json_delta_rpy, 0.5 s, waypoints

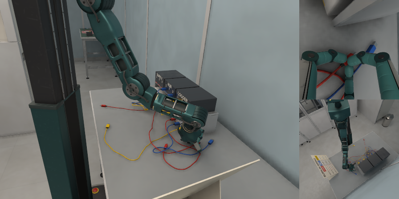R 511 27 8, 44 39 -81, 88 -38 30, 7, tips 0 -14 137, 5 3 134, -14 8 137. Base. Camera 327 -772 596, -6 90 -42, 100 8 3

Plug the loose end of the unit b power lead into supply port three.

{"arm": {"position": {"x": -17.8, "y": -17.4, "z": 36.3}, "rotation": {"roll": -0.1, "pitch": 0.2, "yaw": -9.8}, "grip": 0.00, "thumb": {"thumb_x": 0.0, "thumb_y": 7.6, "thumb_z": -4.4}, "index": {"index_x": -5.4, "index_y": -3.1, "index_z": -3.2}, "middle": {"middle_x": 11.5, "middle_y": -6.5, "middle_z": -7.2}}}
